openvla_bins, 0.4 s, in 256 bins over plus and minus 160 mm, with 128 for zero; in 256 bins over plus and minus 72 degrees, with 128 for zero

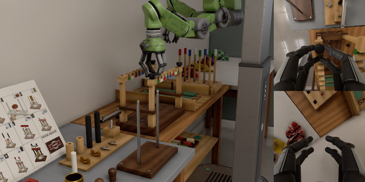R 238 -346 2252, -1 97 24, -90 10 -43, 33, tips 18 -25 147, 18 25 147, -18 24 146, -18 -25 147. L 68 -70 1329, 2 96 26, -82 -14 56, 21, tips 20 18 146, 18 -19 146, -18 -5 146, -18 6 145. Base. Camera 1301, -2 -96 -26

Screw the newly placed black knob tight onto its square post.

128 128 128 128 128 128 66 128 128 128 128 128 128 128 128 128 128 128 128 127 127 129 128 118 125 58 128 135 129 128 119 129 128 119 130 128 137 130 128 128 128
